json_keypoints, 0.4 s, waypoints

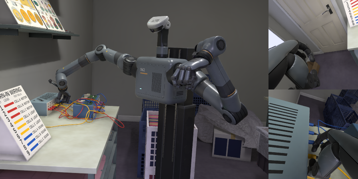R 288 -761 854, 22 -21 -95, -89 -44 -11, 8, tips 19 28 107, 25 63 108, 6 43 73, -13 40 65. L 392 441 1146, 20 -2 -98, -97 11 -20, 10, tips 18 -28 107, 26 -65 109, 6 -44 75, -13 -40 67. Base. Camera 1235 1110 1307, -66 -74 -16, -75 66 4
{"right": {"points": [262.3, -736.6, 968.8, 301.0, -755.1, 855.8, 275.6, -767.5, 852.7], "thumb": [18.5, 28.2, 106.7], "index": [25.4, 62.8, 108.0], "middle": [5.6, 43.4, 73.3], "ring": [-13.1, 40.1, 65.2]}, "left": {"points": [367.6, 443.7, 1263.7, 376.9, 442.5, 1143.2, 406.3, 439.2, 1149.2], "thumb": [17.6, -27.7, 107.3], "index": [25.6, -64.8, 108.7], "middle": [5.6, -43.9, 74.6], "ring": [-13.1, -39.7, 66.9]}, "base": [0.0, 0.0, 0.000]}

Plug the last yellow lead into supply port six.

{"right": {"points": [262.5, -737.3, 964.9, 303.1, -750.8, 851.7, 276.9, -767.9, 848.7], "thumb": [18.8, 25.2, 107.5], "index": [25.8, 63.5, 109.2], "middle": [5.6, 43.6, 74.1], "ring": [-13.2, 40.5, 66.7]}, "left": {"points": [368.2, 443.0, 1263.9, 377.4, 441.8, 1143.3, 406.9, 438.6, 1149.4], "thumb": [17.3, -28.1, 106.7], "index": [25.5, -65.3, 108.3], "middle": [5.6, -43.9, 74.5], "ring": [-13.4, -40.5, 66.4]}}
